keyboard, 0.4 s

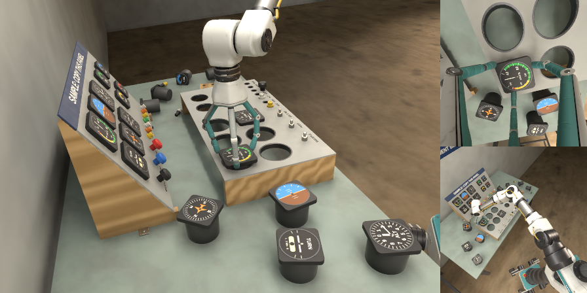R 0 487 746, 3 100 -2, 88 -3 -48, 89, tips 0 -50 199, 43 26 199, -44 26 199. Base. Camera 1392, -4 53 85, 100 8 0

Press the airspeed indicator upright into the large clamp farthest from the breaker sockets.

> d1 f19 x15
